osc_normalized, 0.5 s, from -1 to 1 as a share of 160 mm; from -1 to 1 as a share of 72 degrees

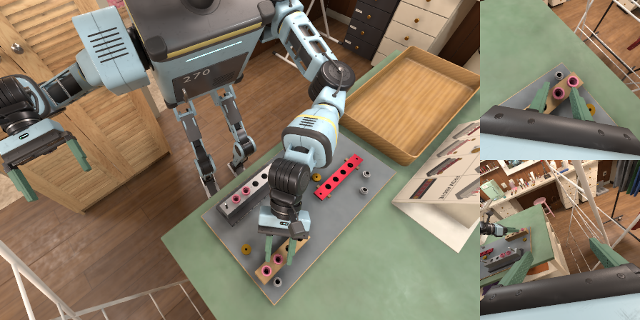R 363 -457 249, 87 12 -48, 9 -99 -8, 110. L 693 -94 74, 54 -39 -75, -58 -81 0, 40. Base. Camera 761 -201 702, -48 20 -85, 46 89 -5

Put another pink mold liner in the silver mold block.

[0.000, 0.000, 0.000, 0.000, 0.000, 0.000, -1.00, 0.004, 0.000, -0.044, 0.000, 0.000, 0.000, 0.28, 0.000, 0.000, 0.000]
